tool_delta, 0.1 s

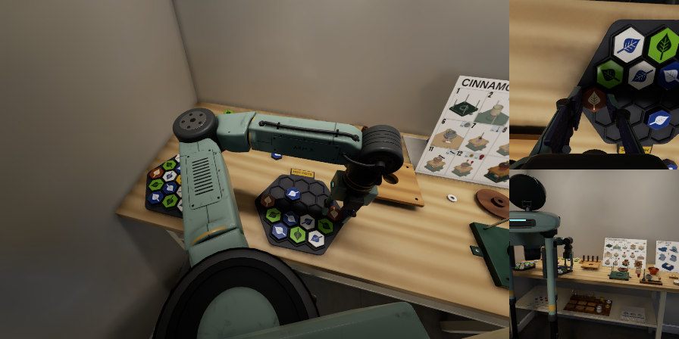R 225 506 249, 0 100 0, -98 0 21, 39. Base. Head -10 52. Camera 543, 0 79 62, 100 0 0

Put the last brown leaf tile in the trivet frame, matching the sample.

R500500502500500500491
